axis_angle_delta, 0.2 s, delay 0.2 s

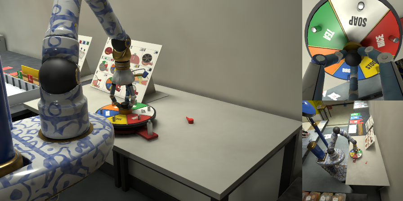R 426 143 91, 1 0 -100, -89 -46 -1, 30, tips 0 -22 147, 24 7 147, -17 14 146. Base. Camera -428 -812 576, 68 64 -35, 68 -73 -2

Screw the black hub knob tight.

position: 0.1 -0.2 1.6; rotation: 0.08 -0.55 0.83 0.6; gripper: 3.7; thumb: 0.0 -0.5 -0.1; index: 0.4 0.3 -0.1; middle: -0.4 0.2 -0.1
base: 0.0 0.0 0.0
